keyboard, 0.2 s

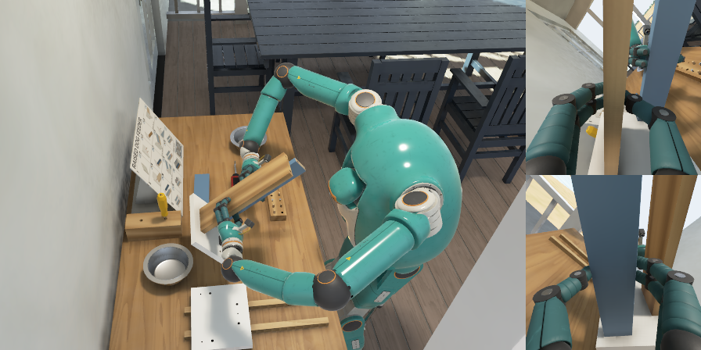R 15 1070 1056, 12 0 -99, -64 -77 -8, 53, tips 0 -35 145, 12 35 146, -12 35 146. L -70 1024 951, -12 -2 99, 61 79 9, 11, tips 0 15 145, 12 -13 146, -12 -13 146. Base. Camera 1283, 2 68 73, 100 -4 0

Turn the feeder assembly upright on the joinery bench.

R> d5 r6 i2 l12 x15 L> a1 f16 s1 i2 l12 x11
